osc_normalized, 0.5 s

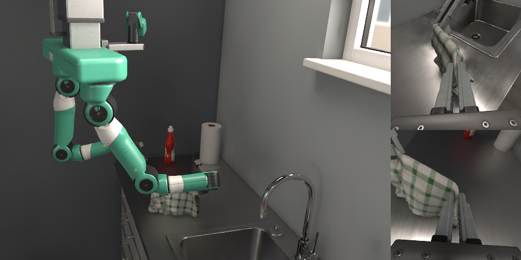R 406 -168 142, 20 82 -53, 98 -16 12, 8. L 291 -56 146, 46 -74 -49, -83 -55 4, 6. Base. Camera -408 -1464 927, 50 80 -33, 86 -51 6

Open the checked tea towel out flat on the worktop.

[0.252, 0.261, -0.326, -0.311, 0.015, -0.139, 0.86, 0.231, 0.266, -0.336, 0.184, 0.106, 0.196, 0.88, 0.000, 0.000, 0.000]
